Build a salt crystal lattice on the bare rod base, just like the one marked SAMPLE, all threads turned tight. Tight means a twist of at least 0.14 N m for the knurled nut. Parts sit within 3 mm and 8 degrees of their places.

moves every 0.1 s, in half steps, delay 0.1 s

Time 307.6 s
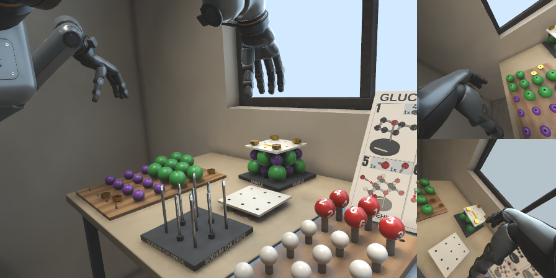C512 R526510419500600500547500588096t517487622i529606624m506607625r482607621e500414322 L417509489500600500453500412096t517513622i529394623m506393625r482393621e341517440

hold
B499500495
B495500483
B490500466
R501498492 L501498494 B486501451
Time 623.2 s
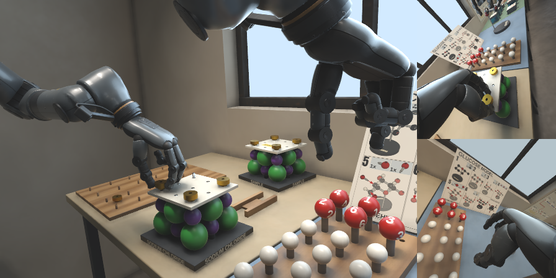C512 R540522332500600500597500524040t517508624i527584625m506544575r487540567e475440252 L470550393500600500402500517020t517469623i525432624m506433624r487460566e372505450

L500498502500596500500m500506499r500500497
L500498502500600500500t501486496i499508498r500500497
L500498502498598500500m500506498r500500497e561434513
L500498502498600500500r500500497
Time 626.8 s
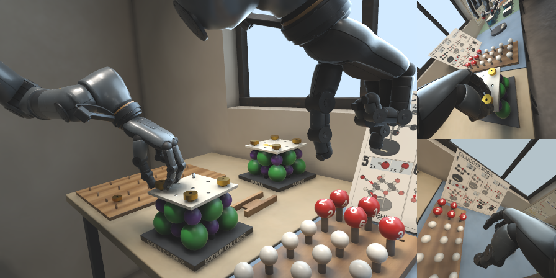C512 R540522332500600500597500524040t517508624i527584625m506544575r487540567e475440252 L470550393500600500403500526017t517468623i525433625m506434624r487459557e373503451

L500498502498602500500
L500498502498600500500
L502496502498600500500
L502496500498604500500
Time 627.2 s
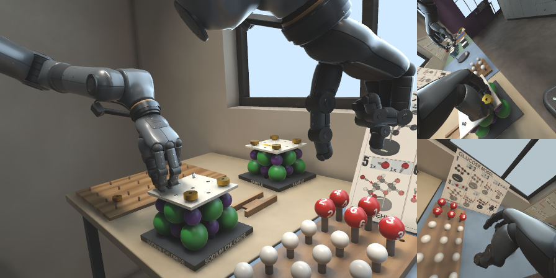C512 R540522332500600500597500524040t517508624i527584625m506544575r487540567e475440251 L470550393500600501443499582017t517467623i525433625m506434624r487458557e383486458

L500496500498608500500
L500496498498610500500
L500496498498612500500
L498496498500614500500
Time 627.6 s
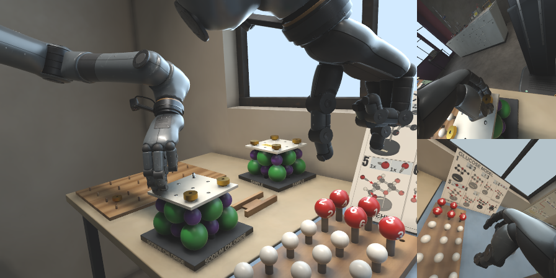C512 R540522332500600500597500524040t517508624i527584625m506544575r487540567e475440251 L471550394501600500518500598017t517467623i525433625m506434624r487458557e399484452

L498496498500602500500t501492498i500504499m500504499e577482441
L498494498502580502500t500499500i500501500m500501500
L496494498502542502500t500501500i500499500m500499500
L496496500502492500500i500498500m500498500
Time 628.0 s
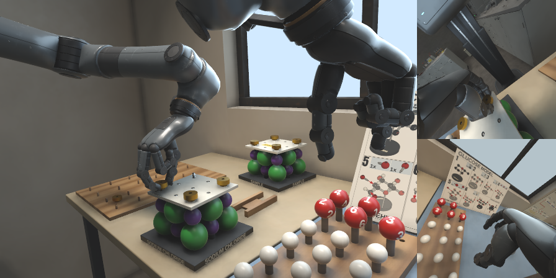C512 R540522332500600500597500524040t517508624i527584625m506544575r487540567e475440251 L471550393500600499579501561019t517469623i525433625m506433625r487458557e415482440

L496498500500448500500t500500499i500497500m500497500
L496500502500412500500t500500499
L496500502500394500500i500499500m500499500e419508563
L498500500500388500500
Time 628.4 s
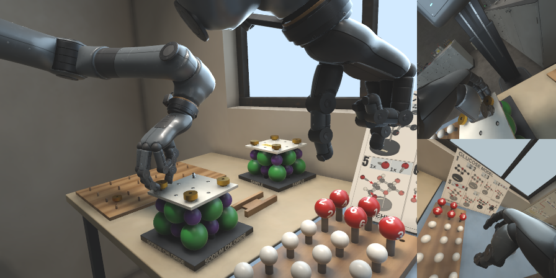C512 R540522332500600500597500524040t517508624i527584625m506544575r487540567e475440252 L471549393500600500558500582024t516472623i526431625m506431625r487458557e409483445

L498500498500388500500
L498500500500388500500t500502501r500501504
L498500500498392498500t500504501r500502506
L498500496498398498500r500501505e421530517
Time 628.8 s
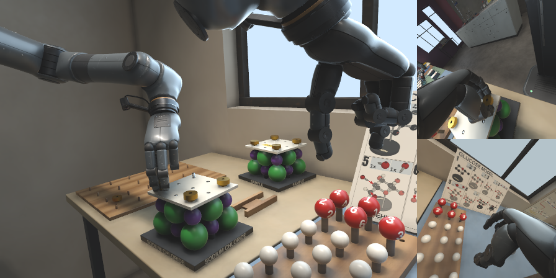C512 R540522332500600500597500524040t517508624i527584625m506544575r487540567e475440252 L470549394499600501479498598024t516472623i526430625m506431625r487458558e391484456

L497500494498400498500t501499501m500503500r500501507
L498500496498400498500t500496500m500506500r500500505e436574482
L500498496500400498500t500495500
L502498496500414498500t500499500i500501500m500501500
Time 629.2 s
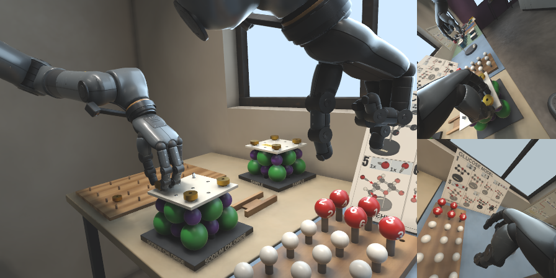C512 R540522332500600500597500524040t517508624i527584625m506544575r487540567e475440251 L470549393499600500418499558024t517473624i526430625m506433625r487460566e377493457

L502500496500432496500t501495498i500504499m500503498r500500499
L500500498502476498500t502488496i499507498m500506497r500500497
L498500500502526498500t502482495i499509498m500508497
L500500500500568500500t502486496i500506499m500507497r500500497
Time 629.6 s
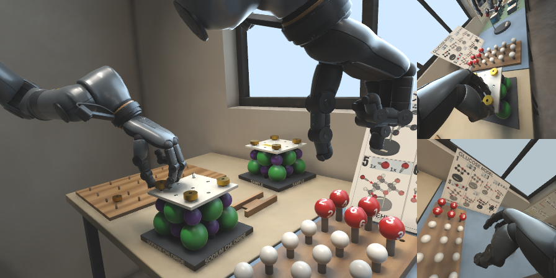C512 R540522332500600500597500524040t517508624i527584625m506544575r487540567e475440252 L470549393500600500401500516019t517470623i525433624m506435624r487460566e373505450

L500500500500592500500t501489497i500504499m500506498r500500497
L500500502498600500500t501487496i500506498m500507497r500500497
L500500502498598500500t501485495r500500497
L500498502500598500500i499507498m500508497r500500497
